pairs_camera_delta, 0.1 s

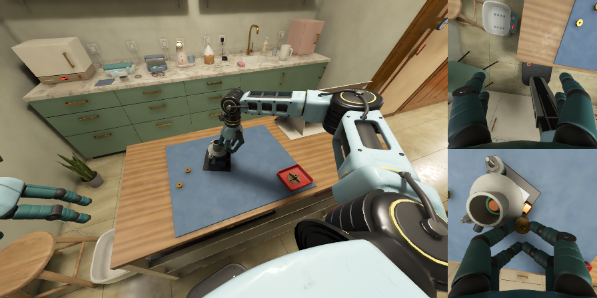R 32 -4 647, 0 68 73, 85 -39 36, 18, tips 18 -16 131, 19 17 131, -19 5 127, -19 -6 127. L -329 138 265, 0 69 73, 88 -34 33, 112, tips 19 66 131, 19 -66 131, -19 -66 131, -19 66 131. Base. Head -28 47. Camera 584, 0 -69 -73

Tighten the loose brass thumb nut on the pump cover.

R: position x=+2 y=-1 z=+0 rotation rx=+0.0 ry=-4.4 rz=-4.7 grip=-1 thumb thumb_x=-1 thumb_y=-1 thumb_z=+0 index index_x=+0 index_y=+2 index_z=+0 middle middle_x=+0 middle_y=+1 middle_z=+0 ring ring_x=+0 ring_y=-2 ring_z=+0 | L: position x=+0 y=+0 z=+0 | base forward=+0 left=+0 turn_left=+0.0 | head pan=+0.2 tilt=+0.0
